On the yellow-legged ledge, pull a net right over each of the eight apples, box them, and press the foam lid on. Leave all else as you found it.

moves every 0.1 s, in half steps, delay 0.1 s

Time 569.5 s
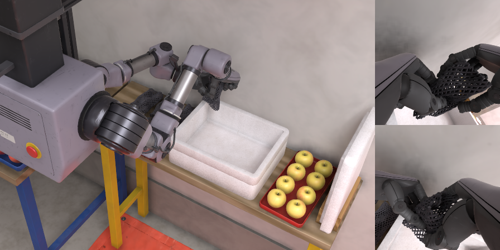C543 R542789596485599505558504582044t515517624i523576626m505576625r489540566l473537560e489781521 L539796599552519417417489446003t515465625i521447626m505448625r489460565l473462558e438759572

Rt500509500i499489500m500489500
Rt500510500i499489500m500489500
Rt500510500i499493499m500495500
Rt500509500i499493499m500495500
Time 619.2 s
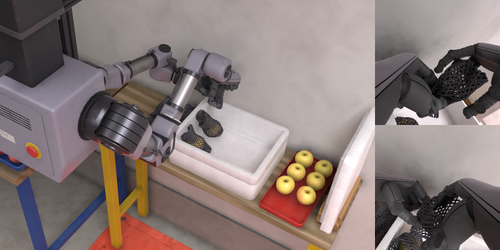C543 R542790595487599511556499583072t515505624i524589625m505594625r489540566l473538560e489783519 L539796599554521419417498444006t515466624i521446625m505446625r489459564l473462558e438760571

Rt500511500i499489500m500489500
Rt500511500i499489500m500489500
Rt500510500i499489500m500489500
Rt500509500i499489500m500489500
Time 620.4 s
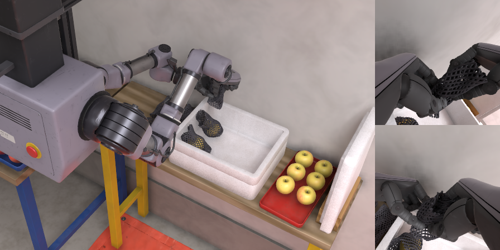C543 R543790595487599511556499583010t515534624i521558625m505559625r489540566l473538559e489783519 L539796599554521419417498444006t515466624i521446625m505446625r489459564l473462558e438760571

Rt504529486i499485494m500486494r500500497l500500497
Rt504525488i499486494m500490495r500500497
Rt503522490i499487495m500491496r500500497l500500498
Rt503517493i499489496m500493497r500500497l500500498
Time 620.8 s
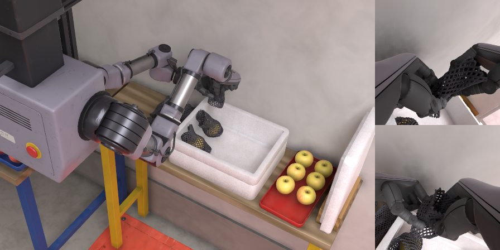C543 R542790595487599510556499583000t515540623i521557625m505555623r489540562l473538556e489783519 L539796599554521419417498444006t515466624i521445625m505446625r489459564l473462558e438760571

Rt502513495i499491497m500495498r500500497l500500498
Rt501509497i499493498m500497499r500501497l500500498
R501500498t501505499i500495499m500499500r500501497l500501498 Lt500502501i500498501m500497501
R503500497t501503499i500496499l500501498 Lt499516502i502483503m500481503r500501501l500501501
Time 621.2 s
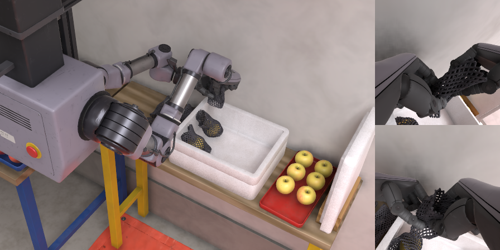C543 R542790595487599511556499583002t515539623i521556625m505556624r488541558l473538554e489783518 L539796599554521419417498444006t515466624i521445625m505446625r489459564l473462558e438760571

R504500495t501502499i500497499m500499500r500501499 Lt500530501i503469502m500471502r500501502
R504500493t500501500m500500501r500501501l500501500 Lt500531499i503467499m500470499
R508502486i500498499r500500503l500500502 Li502477497m500476497
R518502474t500501500i500499500r500499504 Lm500486498
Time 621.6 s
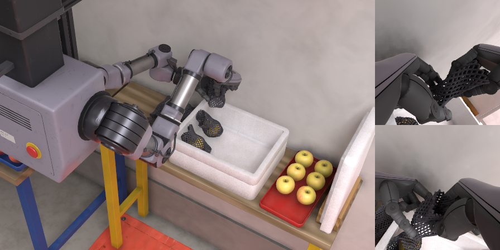C543 R543790594487599511556499583004t515538624i521556625m505556625r488542558l473539553e490783517 L539796599554521419417498444068t515496625i524412627m505414626r489460566l473463559e438760571

R529504459500502500500l500499503 L494502500506502500500
R537504448498504499500t500501500r500500503 L483506501513506500500
R548504437496512499500r500500502l500500502 L470510501523512499500
R566506428495522496500r500500502l500500502 L460510502532516499500
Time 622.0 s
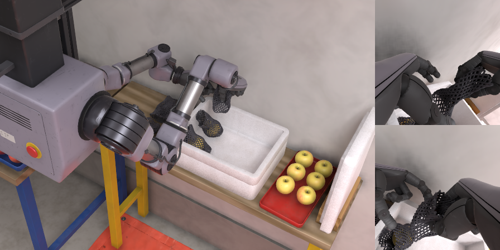C543 R549790585487599510558499581004t515537624i521556626m505556625r489541562l473538556e497787509 L537797599552526419416501446082t515502624i525405625m505405625r489460566l473463559e436763570

R578506421495530496500 L453512502535516500500
R584504417493532496500r500500501 L448512499535516500500
R581500420493530496500 L448512499535518500500
R583500421494530494500t501501500 L446510505537518501500
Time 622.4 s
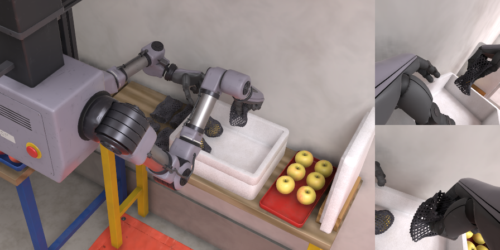C543 R563791571491599509571500570004t514537624i521556626m505556625r489541563l473538557e506789500 L528800599544543421411512456082t515502624i525405625m505405625r489460566l473463559e433769567

R585500419494530494500r500499501l500500501 L444510506537518501500
R583500419494530494500 L442512505535518500500
R581504418493532496500 L441510507535520500500
R581508418493534496500 L439510509535520500500
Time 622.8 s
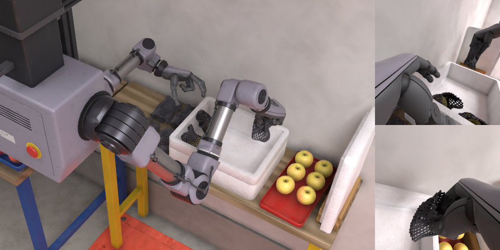C543 R580791555496600506585500553004t515537624i521556626m505556625r489540564l473538558e519787485 L517803601535563431406522472082t515502624i525405625m505405625r489460566l473463559e429775564

R575524420493534496500 L439510509535520500500
R565546426493534496500 L438510510535520502500
R549564435494532498500i500498500 L436510512537520503500
R531566453496526499500 L436510512535518502500
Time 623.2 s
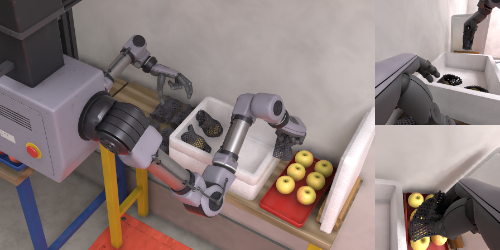C543 R596796538499600501595500532004t515537624i521556626m505556625r489540564l473538558e527784472 L504806603526579445404526491082t515502624i525405625m505405625r489460566l473463559e425779562

R516550474499518498500 L436510510535518502500
R505526489 L436508510535520502500
Ri500498499 L436508510535520502500
R500500500 L437510508535520502500
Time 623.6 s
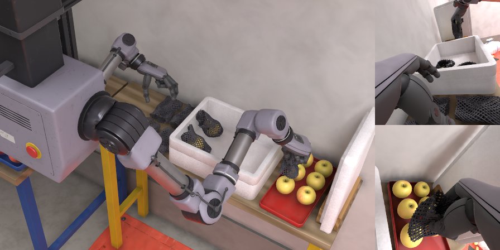C543 R600806531500600500598500518004t515537625i521556626m505556625r489540564l473538558e525785467 L488808607519592467404524513082t515502624i525405625m505405625r489460566l473463559e418785559

L438510506535518502500
L438510506537518503500
L439512507537520503500
L442514505534520504500
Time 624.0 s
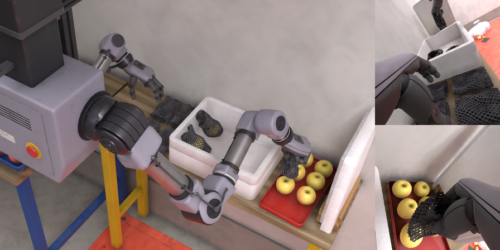C543 R600806531500600500598500518004t515537625i521555626m505556625r489540564l473538558e525785467 L477810609515598487406518529082t515502624i525405625m505405625r489460566l473463559e414788556

L442518505534520504500
L444524504535518502500
L453532502533518502500
L468534501527514502500
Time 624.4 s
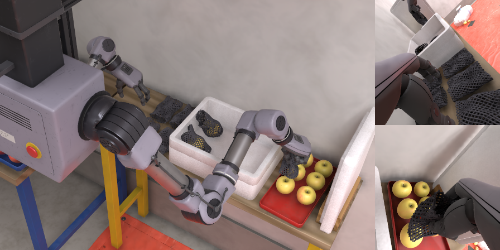C543 R600806531500600500598500518004t515537625i521555626m505556625r489540564l473538558e525785467 L464815611513598512412506547082t515502624i525405625m505405625r489460566l473463559e407793549

L483526501518510501500
hold
L498504499
hold
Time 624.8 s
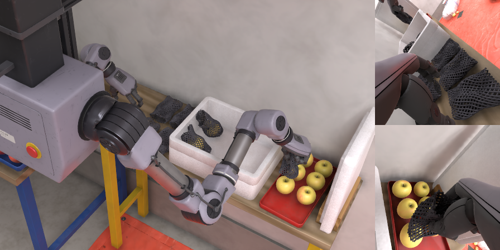C543 R600806531500600500598500518004t515537625i521555626m505556625r489540564l473538558e525785467 L460819612514597522415500552082t515502624i525405625m505405625r489460566l473463559e406795546

hold
R502510501
R504522501
R501532502
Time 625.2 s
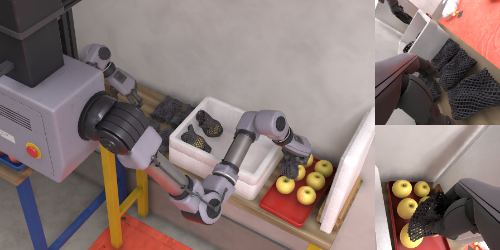C543 R601808531500600500598500518004t515537625i521555626m505556625r489540564l473538558e525785468 L460819612514597522415500552082t515502624i525405625m505405625r489460566l473463559e406795546

R501536502
R500538500
R500536500
R499532498
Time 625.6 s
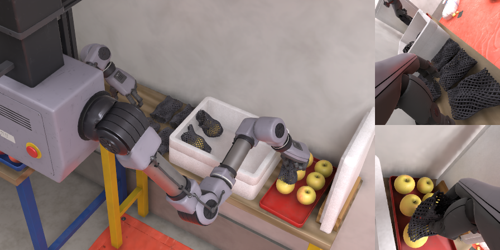C543 R601816532500600500598500518004t515537625i521555626m505556625r489540564l473538558e522787468 L460819611514597522415500552082t515502624i525405625m505405625r489460566l473463559e406795546

R497528495
R495528490
R494526492 L500500500
R493526496
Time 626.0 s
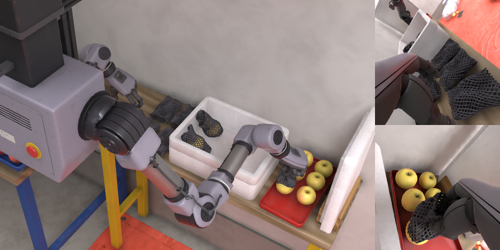C543 R600821530500600500598500518004t515537625i521555626m505556625r489540564l473538558e521788467 L460819611514597522415500552082t515502624i525405625m505405625r489460566l473463559e406795546

R495522503
R496518505
R498510506
R501504504
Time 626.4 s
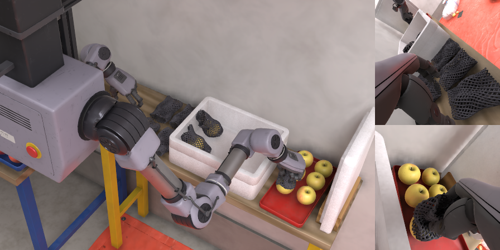C543 R599825531500600500598500518004t515537625i521555626m505556625r489540564l473538558e519789467 L460819612514597522415500552082t515502624i525405625m505405625r489460566l473463559e406795546

R499502502
hold
hold
R500502500i500499500
R499506502t500496500i500504500m500505500r500500501
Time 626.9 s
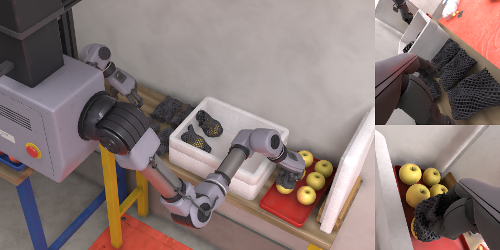C543 R599825531500600500598500518004t515537625i521556626m505556625r489540564l473538558e518789468 L460819612514597522415500552082t515502624i525405625m505405625r489460566l473463559e406795546

R499510502t500487501i501514501m500514501l500499501
R499512502t500481500i502519500m500520500r500500501
R499516502t500484500i502520500m500517500r500500501
R500522500t500488499i501515499m500513500
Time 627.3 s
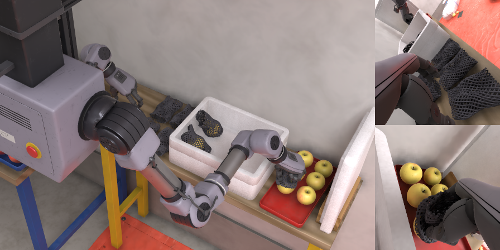C543 R599827532500600500598500518038t515521625i523573626m505574625r489540566l473537559e518790468 L460819612514597522415500552082t515502624i525405625m505405625r489460566l473463559e406794546

R500522500t500492499i501510499m500508500
R501522498
R501524498i500499500
R501524498t500507500m500499500
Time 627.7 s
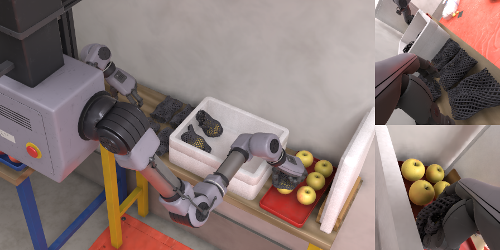C543 R599831532500600500598500519057t515511624i524583625m505582625r489540566l473537559e517790469 L460819612514597522415500552082t515502624i525405625m505405625r489460566l473463559e406794546

R498524499t500510500m500497500r500500498l500501498
R499526498i500497500m500496500r500500497l500500498
R499530498t501512500r500500497l500500497
R497530497r500500497l500500498
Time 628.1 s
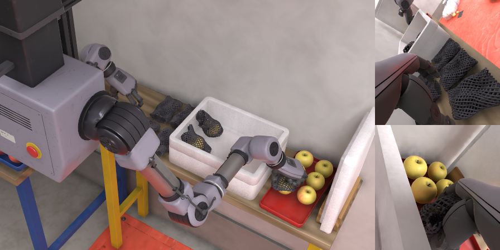C543 R600834532501600500598499519059t514509624i524583625m505582625r489540564l473538558e516790470 L460819612514597522415500552082t515502624i525405625m505405625r489460566l473463559e406794546

R498524499r500501498
R498518499r500501498l500501499
hold
hold
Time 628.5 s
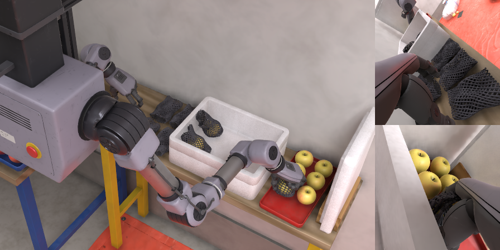C543 R599838532500600500598500519055t515513624i524583625m505582625r489541561l473538555e515791470 L460819612514597522415500552082t515502624i525405625m505405625r489460566l473463559e406795546

hold
hold
R501500498t501508500
R501498498t500503500i500500501m500499500r500500502l500500501
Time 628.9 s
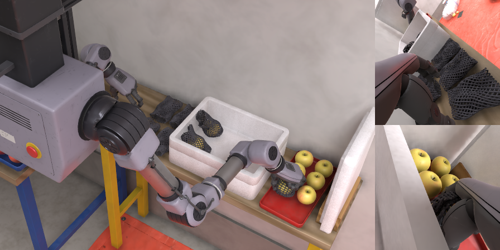C543 R599838532500600500598500519055t515513625i524583625m505582625r489541561l473538555e515791470 L460819612514597522415500552082t515502624i525405625m505405625r489460566l473463559e406795546

R500490500t500496500i500504500m500504500r500499504l500499503
R500478500t500492500i500505500m500506500r500499505l500499504
R500468500t500493500i500504500m500505500
R500464500t501495500
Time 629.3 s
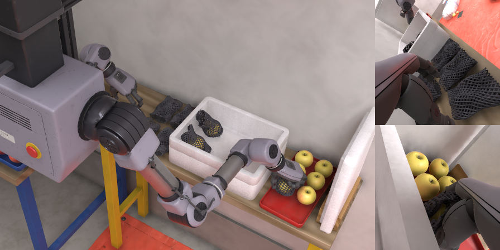C543 R599834531500600500598500518067t515506625i524588625m505588625r489540566l473537559e516791469 L460819612514597522415500552082t515502624i525405625m505405625r489460566l473463559e406795546

R500468500t500498500
R500474500t500500499
R500486500t500501500m500499500
Rt500504500i500498500m500497500r500500498l500500499
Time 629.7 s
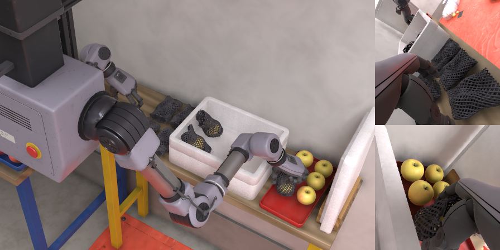C543 R599829531500600500598500518069t515505624i524589626m505589625r489540566l473538559e518790468 L460819612514597522415500552082t515502624i525405625m505405625r489460566l473463559e406795546

Rr500500497l500500498
hold
Ri500498500m500499500r500501498l500501498
Rt500503500i500498500m500498500
R499502502t500506500i500496500m500496500r500501498l500501498
R499504504t500507500i500496500r500500497l500500498
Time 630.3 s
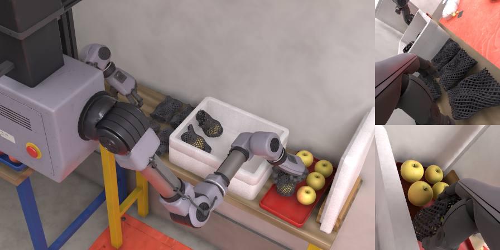C543 R599829532500600500598500518062t515509624i524586626m505585625r489541562l473538557e518790468 L460819612514597522415500552082t515502624i525405625m505405625r489460566l473463559e406795546

R499506504t500506500i500496500m500496500r500500497l500500498
R499508502t500506499i500496499m500495499r500501497l500500498
R499514502t500505499i500496499m500495499l500501498
R500518500t500506500i500496500m500495500
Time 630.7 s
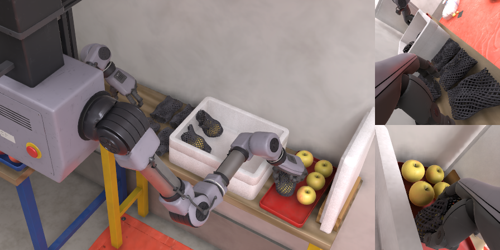C543 R599830532501600500598499518052t515515624i524581625m505581625r488541559l473539554e517790469 L460819612514597522415500552082t515502624i525405625m505405625r489460566l473463559e406794546

R498524499l500501499
R497528497m500495500r500500499
R495530496t501509499l500500499
R495532494
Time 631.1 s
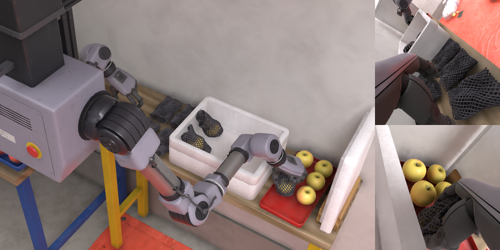C543 R600832533501600500598499519055t515511625i524581625m505581625r488542558l472540553e517790470 L461819612514597522415500552082t515502624i525405625m505405625r489460566l473463559e406794546

R495530494
R495524494
R495516496
hold
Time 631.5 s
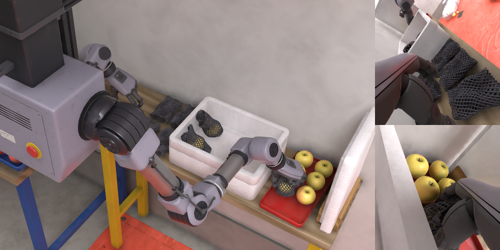C543 R599836532501600500598499518058t515509624i524583625m505582626r488542557l472539552e516791470 L460819612514597522415500552082t515502624i525405625m505405625r489460566l473463559e406795546

hold
hold
hold
hold
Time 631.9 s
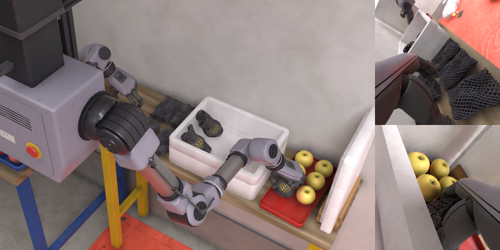C543 R599836532501600500598499518058t515510624i524583625m505582626r488542557l472539552e516791470 L460819612514597522415500552082t515502624i525405625m505405625r489460566l473463559e406795546

hold
hold
R500502500
Rt501514500i499492500m500493499
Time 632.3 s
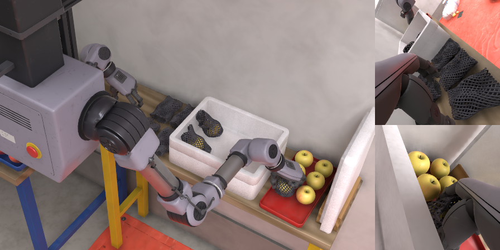C543 R599836532500600500598500518058t515510624i524583625m505581626r488542557l472539552e516791470 L460819612514597522415500552082t515502624i525405625m505405625r489460566l473463559e406795546

Rt501515499r500501499
Ri499492499l500501499
R500500500t501515499m500492499
R500496500
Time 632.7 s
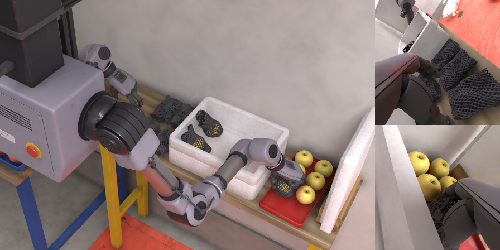C543 R599836532500600500598500518057t515510624i524583626m505581626r488543556l472540552e516791470 L460819612514597522415500552082t515502624i525405625m505405625r489460566l473463559e406795546

R500490500
R500478500
R500462500
R500444500
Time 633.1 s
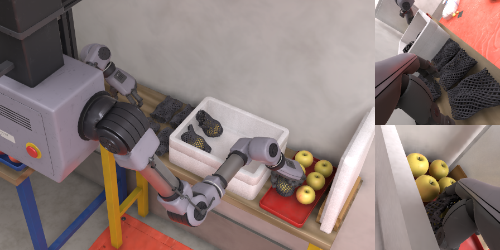C543 R599834532500600500598500518057t515510624i524583625m505581626r488543556l472540551e516791470 L460819612514597522415500552082t515502624i525405625m505405625r489460566l473463559e406795546

R502428501
R499414504499500502500
R493402508494498505500
R483398516491496508500
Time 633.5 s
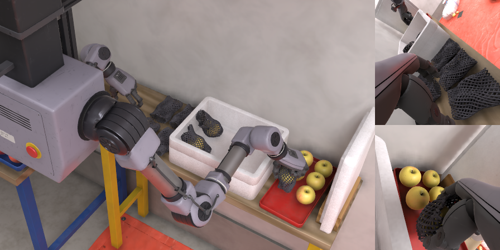C543 R599821532500600500598500518057t515510624i524583625m505581626r488543556l472540551e520789469 L460819611514597522415500552082t515502624i525405625m505405625r489460566l473463559e406795546

R470394522488496511500
R456400528490494512500 L500506500500504500500
R443408537490492512500 L502518501500512500500
R430424545492492512500 L502532501500518500500
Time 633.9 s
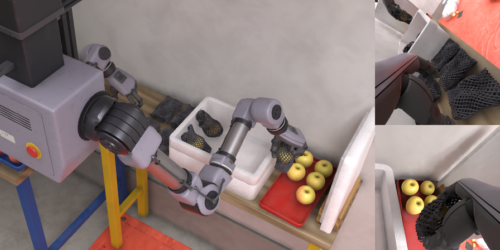C543 R592797537494600493597508522057t515510624i524583625m505581626r488543556l472540551e524785481 L460820611514597522416500554082t515502624i525405625m505405625r489460566l473463559e405794547

R422440558496490511500 L500544500500520500500
R418458569500488508500 L501550498500518500500
R423482581501486502500 L501546498500512500500
R430502592505484497500 L500540500
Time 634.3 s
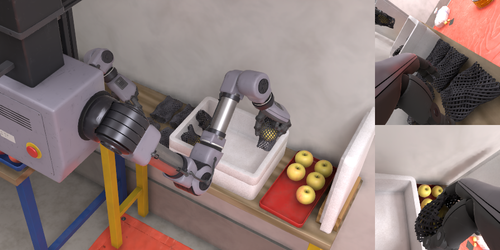C543 R578787547488599490595514527057t515510624i524582625m505581626r488543556l472540551e518784495 L461828611517597520423500563082t515502624i525405625m505405625r489460566l473463559e405794548

R437518596508482494500 L499536502
R440524595511482491500 L498534499
R442528595511482491500 L501526498
R445526590511484491500 L501518498
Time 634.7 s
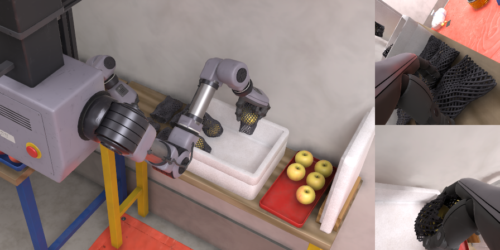C543 R565789566493600494592509539057t515510624i524582625m505581626r488543556l472540551e501785511 L461836611517597519424500565082t515502624i525405625m505405625r489460566l473463559e404794548

R457520573509488492500 L500508500
R471514548506492494500
R487508521
hold
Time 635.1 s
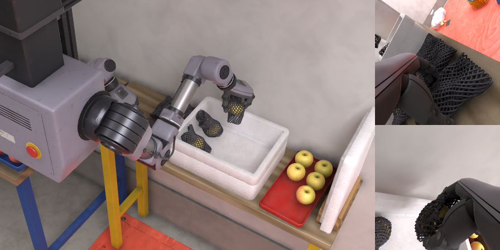C543 R555794582499600500588501548057t515510624i524582625m505581626r488543556l472540551e488784517 L461838611517597520424500565082t515502624i525405625m505405625r489460566l473463559e403795548

hold
hold
R501520498 Lt500496500i500504500m500503500
R501544498 Lt500492500i499507500m500507500
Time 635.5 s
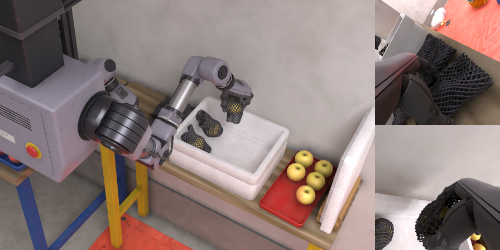C543 R556794582500600500588500548057t515510624i524582625m505581626r488543556l472540551e488785517 L461838611517597520424500565082t515502624i525405625m505405625r489460566l473463559e403795548

R501574498 Lt500489500i499510500m500509500
R501596498 Lt500489500i499510500m500510500
R501608498 Lt500489500i499511500m500511500
R500602500 Lt500489500i499511500m500511500
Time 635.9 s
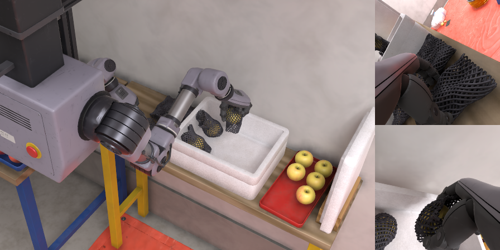C543 R556810582499600500588501548057t515510624i524582625m505581626r488543556l472540551e486789510 L461838611517597520424500565058t515489624i524417625m505416625r489460566l473463559e403795548

R500576500 Lt500490500i499511500m500511500
R500550500 Lt500490500i499511500m500511500
R500534500 Lt500491500i499511500m500511500
R500532500 Lt500491500i499511500m500511500
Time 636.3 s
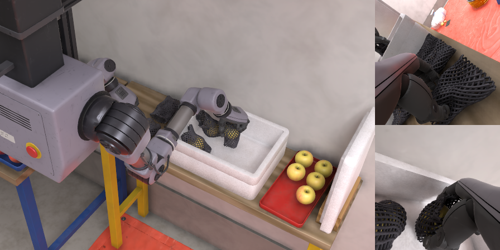C543 R556825582499600500588501548057t515510624i524582625m505581626r488543556l472540551e485791507 L461838611517597520424500565032t515477624i522431625m505430625r489460566l473463559e403795548

R500526500 Lt500490500i500505500m500505500
R500520500 Lt500497500i500504500m500505500
Lt500497500
Lm500501500
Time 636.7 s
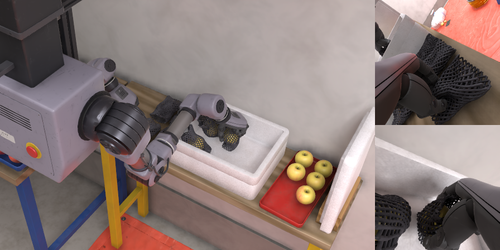C543 R556830582499600500588501548057t515510624i524582625m505581626r488543556l472540551e485791506 L461838611517597520424500565015t515469624i522439626m505439625r489460566l473463559e403795548

Lt501493499i500504499m500503499r500499499l500500499
R500500500 Lt501489497i500506498m500505498r500500497l500500497
Lt501489497i499506498m500506498
Lt500493498r500500497l500500497
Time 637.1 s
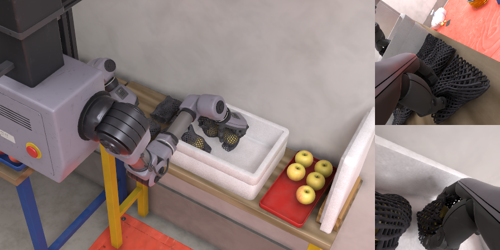C543 R556830582500600500588500548057t515510624i524582625m505581626r488543556l472540551e485791506 L461838611517597520424500565006t516463624i521443625m505442625r489460565l473463558e403795548

R500498500t501510500i500496500m500497499r500499501l500499501 Lt500497499m500501500r500500497l500500498
R500496500t500499501i500505501m500506500r500498506l501498505 Lt500498500i500502500r500500497l500500498
R500494500t500491500i501511500m500513499r500499507 L500490500t500499500r500500497l500499498
R500492500t500489500i501510500m500513500r500500507l500499505 L500476500t500501500i500501500m500500501r500499498
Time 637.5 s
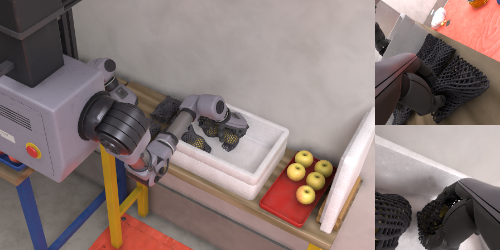C543 R556830582500600500588500548061t515509625i524586626m505584626r488541560l473539554e485791506 L461838611517597520424500565003t515461623i521443625m505444624r489460561l473463554e403795548

R500486500t500490499i501507499r500499505l500499505 L504458501496496501500l500499500
R500474500t500496500i500502500m500503500 L508446500491494501500r500499501l500500501
R499446502l500500502 L517446499482488503500r500500502l500500502
R501416502m500499500 L528450496473480506500t500501501r500500503l500500502
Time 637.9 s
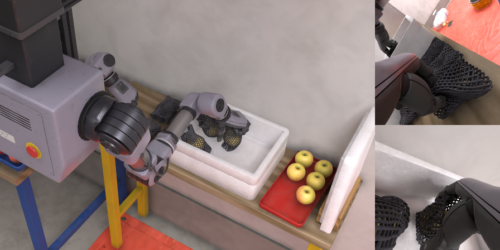C543 R556826582500600500588500548081t514499624i525594625m505595625r489540566l473537560e485791507 L462829611516597516422502563005t515463623i521444625m505443625r488459560l473462554e406793550

R501396502 L537458495469476507500l500500502
R501392502500498500500 L542468492467476505500m500499500r500500502l500500502
R493390508502490507500 L545476489467476505500
R488388517504480514500 L548478487467476507500r500501502
